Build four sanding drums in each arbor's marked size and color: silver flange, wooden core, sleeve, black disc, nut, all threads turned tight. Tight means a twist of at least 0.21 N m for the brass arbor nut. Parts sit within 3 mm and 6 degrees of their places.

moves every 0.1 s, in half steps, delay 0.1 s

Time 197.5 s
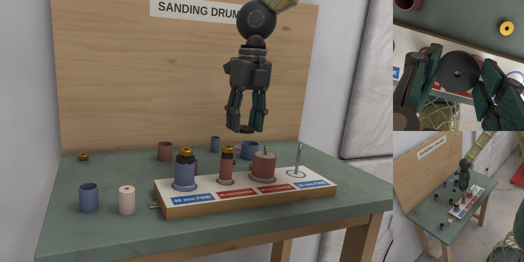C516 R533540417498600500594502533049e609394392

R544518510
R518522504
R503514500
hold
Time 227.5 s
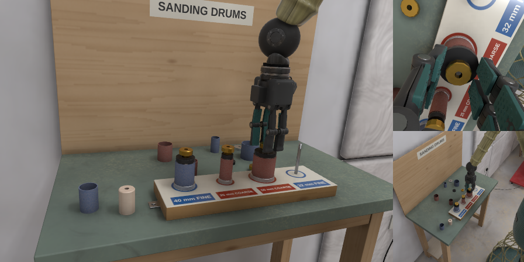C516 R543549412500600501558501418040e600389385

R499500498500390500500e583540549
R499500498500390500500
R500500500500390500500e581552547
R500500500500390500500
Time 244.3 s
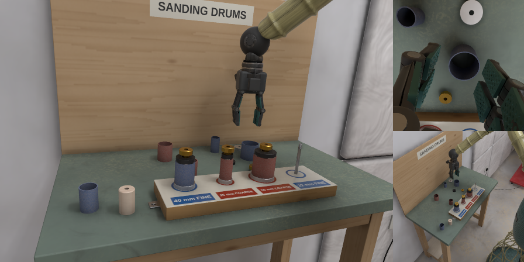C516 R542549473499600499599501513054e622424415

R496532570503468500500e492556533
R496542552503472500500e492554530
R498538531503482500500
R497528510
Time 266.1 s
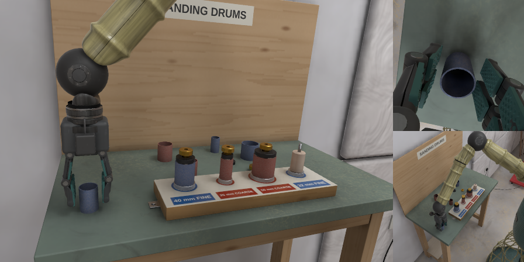C516 R448569379499600500595501533050e532426389

hold
hold
hold
hold
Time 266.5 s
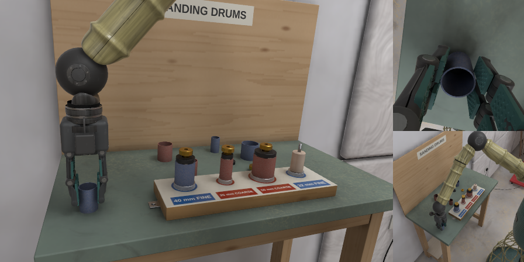C516 R448569379499600500595501533034e531426389

R500500500500500500495
R502492499
R502476499
R500450500
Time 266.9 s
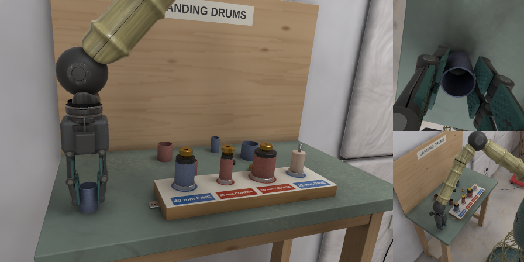C516 R448567379499600500595501533033e533424389

R500422500e536462498
R503404500e546454499
R508398501e552450497
R526408508e560452501
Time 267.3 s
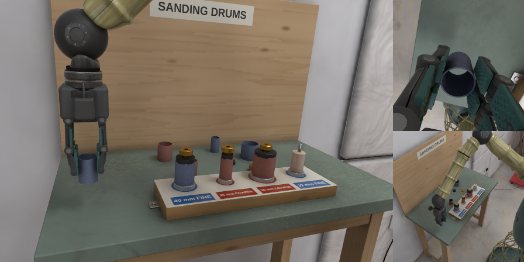C516 R449548379499600501595501533033e542414388

R555428521e574456510
R578454532e583464519
R593480536e584472523
R599496537e582480524
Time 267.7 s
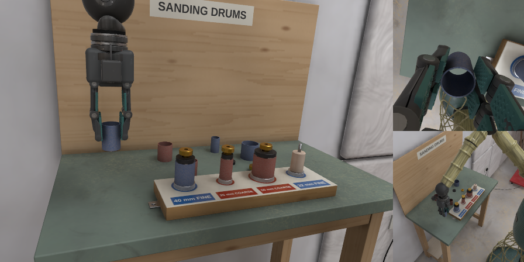C516 R465537386498600500595501533033e560405391

R597500538e583484521
R597500538e583486519
R600500538e585488517
R599500537e586490516
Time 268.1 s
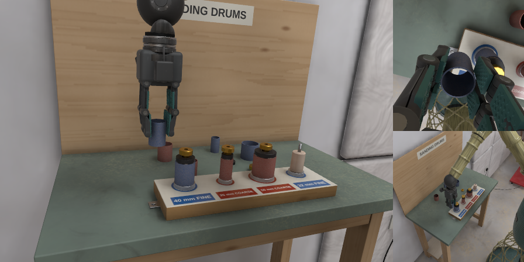C516 R486537394498600500595501533033e579402396

R599502537e588494515
R597502538e590496511
R597500538e590500508
R597500538e595502508
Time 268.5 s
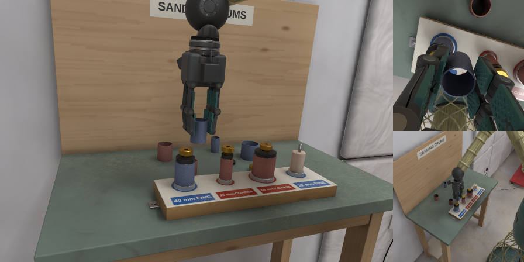C516 R508537402499600500595501533033e599401399

R597500538e595504505
R599500537e597506501
R597500538e598510498
R597500538e600512494
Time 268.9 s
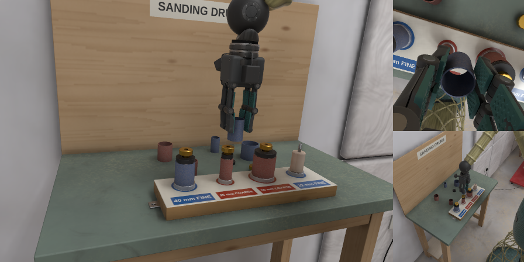C516 R529538411498600500595501533033e622403400

R597500538e599514490
R598500540e599516487
R598498540e599520482
R592498537e590520481
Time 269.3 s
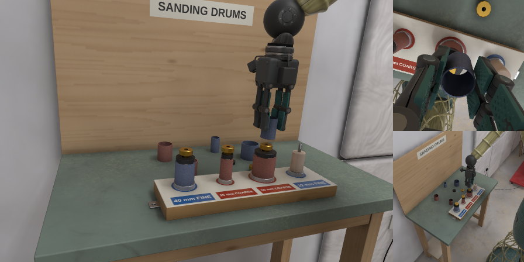C516 R548538418498600500595502533033e639406398

R580500531e575518480
R559500524e551512482
R539500516e532506486
R520498510
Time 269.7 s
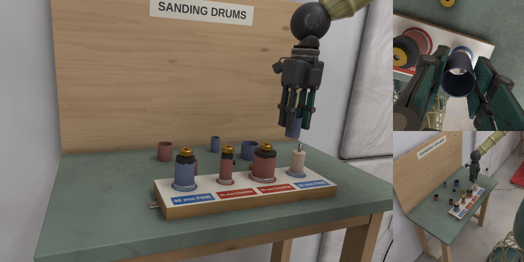C516 R564538425499600500595501533033e658411394

hold
hold
hold
hold
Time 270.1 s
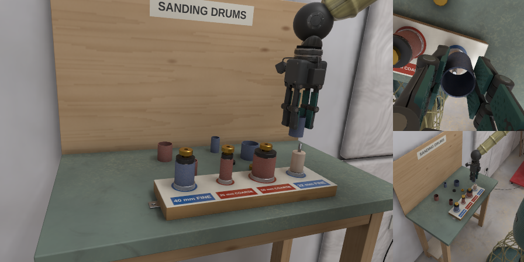C516 R565538425499600500595500532033e658411393

R505502486
R508508474
R509522471e503502500
R507534480
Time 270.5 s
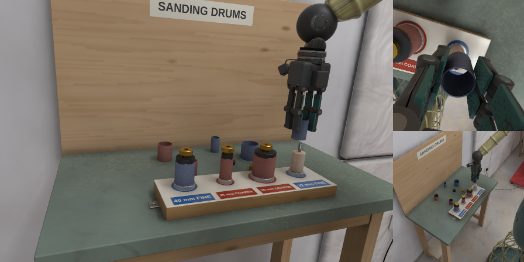C516 R566539422499600501595501532033e659410392

R505536489
R500528497
R499518498
R499516498
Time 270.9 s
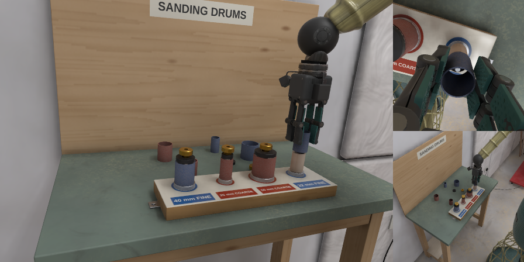C516 R567547420499600500595500532033e656412395

R499526498e492514516
R500542500e485520523
R498548501e479518525
R500544500e478516524
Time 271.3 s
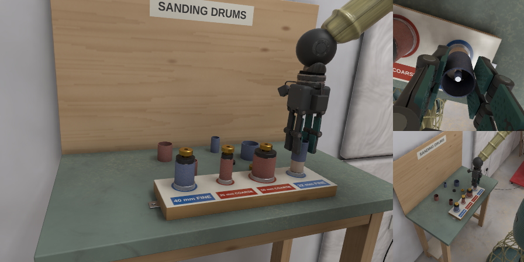C516 R567555420500600500595500532033e652415400

R499532498
R500518497
R499508498
hold
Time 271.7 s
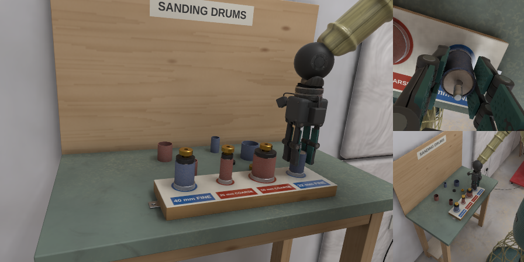C516 R567560420499600500595500533033e650417402

hold
R500500500500500500514
hold
hold
hold
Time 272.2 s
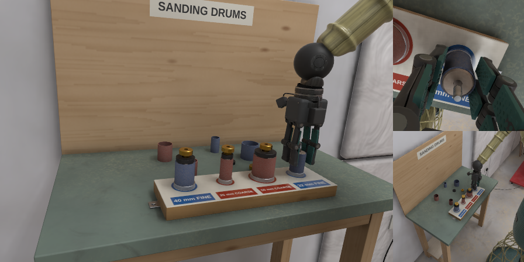C516 R567560420500600500595500533048e649417402

hold
hold
R499486498
R499468498e518490484
R496442501e530484473
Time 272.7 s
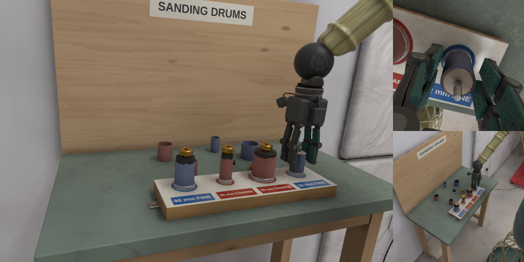C516 R567558420500600500595500532047e651415401

R487424509e528480470
R462438530e496486491
R438468548e458498521
R426500559e432510540
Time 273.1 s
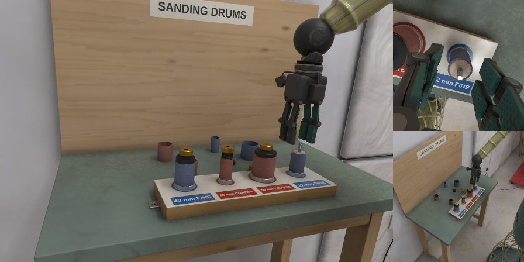C516 R562545424499600501595501533047e651413399

R424518563e421518548
R425526560e418524547
R424528558e420526543
R424530558e421530541
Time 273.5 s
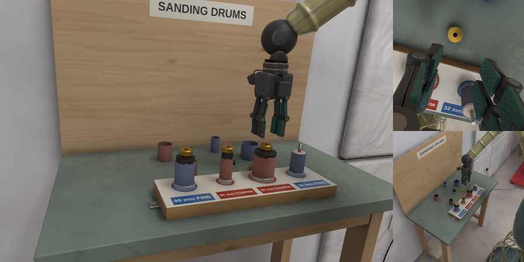C516 R546548437500600500595500532047e633417409

R428530558e426530534
R438530550e435530530
R453532537
R474528522
